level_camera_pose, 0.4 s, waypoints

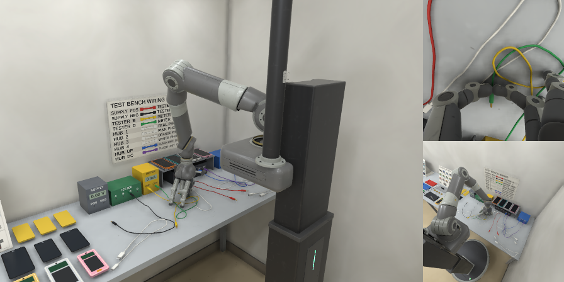R -121 715 1365, -2 100 -6, -35 -6 -93, 0, tips 0 -14 158, 30 107 170, 0 7 159, -30 108 170. Base. Camera 721, 0 30 96, 100 -1 0
R470679591498600494465494407000t500500500i500500500m500500500r500500500 B500500500

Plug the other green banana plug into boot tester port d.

R470673592498600495465495407000t500505498i500489506m500493496r500492505
